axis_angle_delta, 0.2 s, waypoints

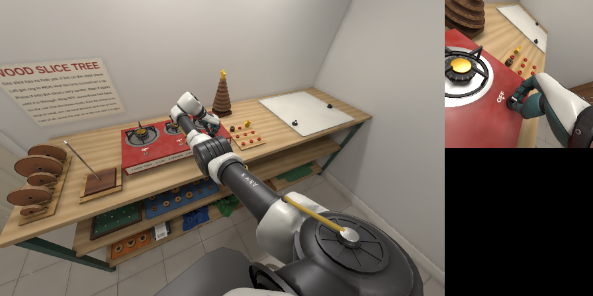R 637 -390 102, 0 0 -100, -18 -98 0, 7, tips 15 36 124, 23 58 125, 7 57 125, -10 43 55, -22 42 51. Base. Head -36 41. Camera 92 -52 611, 57 -43 -70, -58 -81 4

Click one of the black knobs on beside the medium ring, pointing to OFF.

position: 0.0 0.0 -0.1; gripper: 0.9; thumb: 0.0 -0.2 0.0; index: 0.0 0.2 0.0; middle: 0.0 0.2 0.0; ring: 0.0 0.0 0.0; little: 0.0 0.0 0.0
base: 0.0 0.0 0.0
